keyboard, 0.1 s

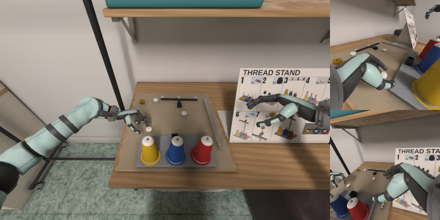R 257 268 252, -76 64 8, 11 0 99, 60, tips 13 3 105, 18 75 105, 3 76 105. L -93 435 329, 61 64 -47, -61 0 -79, 22, tips 13 -15 104, 13 -61 105, 5 -37 61. Base. Head 0 31. Camera 1273, 0 71 71, 100 0 0

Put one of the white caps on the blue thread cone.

L> d5 f5 w6 z4 thumb -1 0 1
